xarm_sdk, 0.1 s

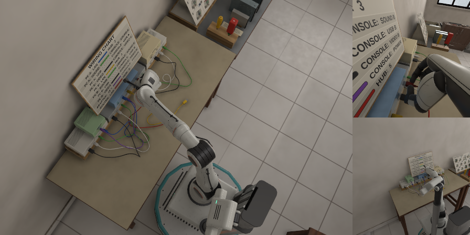R 663 -304 121, 44 -1 -90, -6 -100 -2, 0, tips 25 51 154, 26 81 156, 9 64 89, -14 61 79, -31 59 72. Base. Camera 137 379 1973, 12 -31 -94, -86 -52 6
arm.set_servo_cartesian([662.6, -303.7, 121.0, -178.8, -26.3, -4.1])
arm.set_gripper_position(0)
arm.move_thumb(24.9, 51.4, 154.2)
arm.move_index(26.4, 81.0, 156.4)
arm.move_middle(9.3, 64.1, 89.0)
arm.move_ring(-14.4, 61.3, 79.1)
arm.move_little(-31.1, 59.1, 72.2)
base.move(0.0, 0.0, 0.0)

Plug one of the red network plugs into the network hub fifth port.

arm.set_servo_cartesian([669.1, -302.9, 121.4, -178.7, -26.0, -5.4])
arm.move_thumb(28.9, 78.5, 139.2)
arm.move_index(31.0, 55.0, 138.9)
arm.move_middle(9.3, 64.1, 89.2)
arm.move_ring(-14.4, 61.3, 80.1)
arm.move_little(-30.4, 59.1, 72.3)
base.move(0.1, 0.3, 0.0)
